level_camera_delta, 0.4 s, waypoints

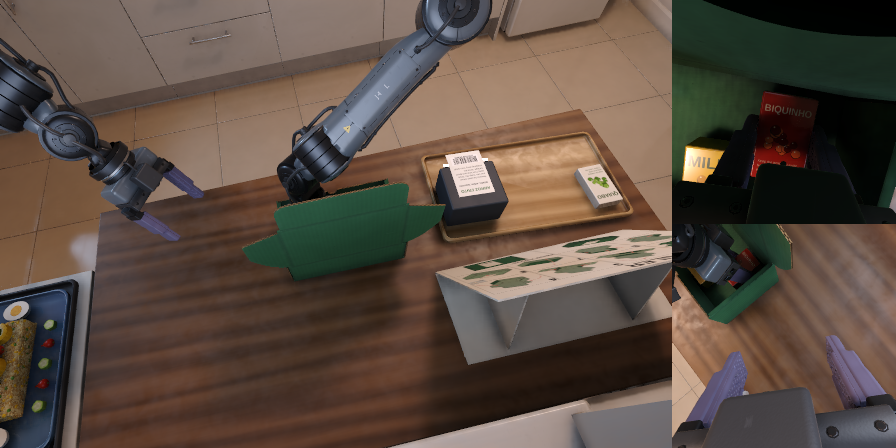R -316 592 361, 48 87 -16, -31 0 -95, 80. L -93 785 374, 6 95 -30, -98 0 -20, 49. Base. Camera 1594, -6 87 48, 100 7 0

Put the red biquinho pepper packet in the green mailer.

R500500500 L501504501500500500515 B500500500
